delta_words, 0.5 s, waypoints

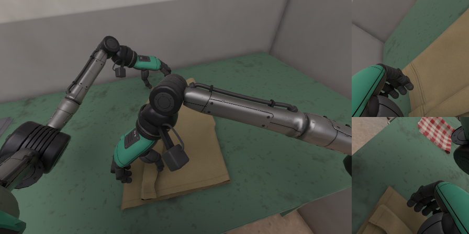R -104 350 168, 7 100 2, -97 8 -23, 62, tips 15 8 124, 21 85 126, 4 85 125, -13 86 122, -28 88 109. L -96 341 550, 13 96 24, -96 19 -22, 62, tips 15 -8 125, 21 -85 125, 4 -85 125, -13 -86 121, -28 -88 109. Base. Head 18 32. Camera 1203, -5 70 71, 100 7 0

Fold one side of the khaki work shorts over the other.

R right 23 down 2 away 74 tipnear 3 cw 7 tipleft 16 close 1t500500500i500500500m500500500r500500500l500500500 L right 6 down 4 near 61 tipnear 12 cw 8 tipleft 21i500500500m500500500 E500501
